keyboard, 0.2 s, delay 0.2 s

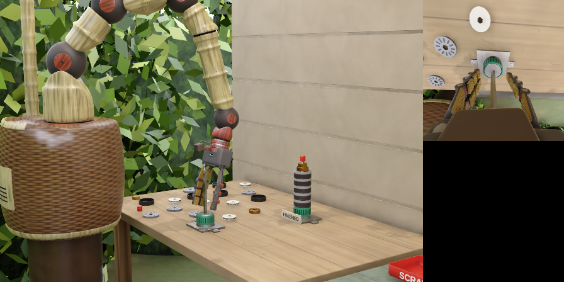R -21 497 1939, -24 95 -19, 61 0 -79, 67. Base. Camera 581, 0 15 99, 100 1 0

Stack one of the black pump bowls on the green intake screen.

> d1 r48 s1
